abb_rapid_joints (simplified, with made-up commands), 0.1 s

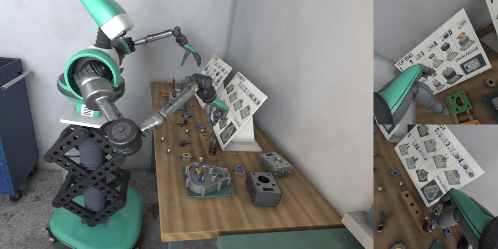R joints 50 53 -26 111 67 -82 7, 523 -225 140, 0 0 -100, 86 51 0, 0, tips 15 36 124, 16 57 125, 7 44 67, -9 40 59, -21 40 54. L joints 77 88 -49 98 80 -75 19, 502 486 225, 0 -1 -100, -99 -16 0, 96, tips 15 12 123, 21 -106 124, 4 -106 125, -13 -107 122, -28 -104 102. Torso joints 235. Base. Camera 280 -1146 574, 13 89 -43, 99 -10 10
T_ROB_R: MoveAbsJ [50.2,53.4,-25.7,111.5,66.9,-82.3,6.6], v10, fine, tool0;
T_ROB_R: g_MoveTo 0.0;
T_ROB_R: Set_thumb [15.3,36.1,124.2];
T_ROB_R: Set_index [15.9,57.4,125.2];
T_ROB_R: Set_middle [6.7,43.9,66.7];
T_ROB_R: Set_ring [-9.4,39.8,59.0];
T_ROB_R: Set_little [-20.9,40.2,53.7];
T_ROB_L: MoveAbsJ [77.2,87.5,-49.4,97.9,80.4,-74.9,19.0], v10, fine, tool0;
T_ROB_L: g_MoveTo 96.0;
T_ROB_L: Set_thumb [15.1,12.0,123.1];
T_ROB_L: Set_index [21.1,-105.7,124.2];
T_ROB_L: Set_middle [4.0,-106.2,125.3];
T_ROB_L: Set_ring [-12.5,-106.9,121.5];
T_ROB_L: Set_little [-28.1,-104.4,102.2];
Set_torso [234.5];
Set_base [0.0,0.0,0.0];

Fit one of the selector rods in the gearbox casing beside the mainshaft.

T_ROB_R: MoveAbsJ [48.4,58.7,-20.3,109.9,73.3,-82.8,1.6], v300, fine, tool0;
T_ROB_R: Set_thumb [16.0,44.1,121.9];
T_ROB_R: Set_index [16.9,49.5,122.5];
T_ROB_R: Set_middle [6.6,43.8,64.4];
T_ROB_R: Set_ring [-9.5,40.9,57.6];
T_ROB_R: Set_little [-20.7,40.1,52.6];
T_ROB_L: MoveAbsJ [77.2,87.5,-49.3,98.0,80.3,-75.0,19.0], v10, fine, tool0;
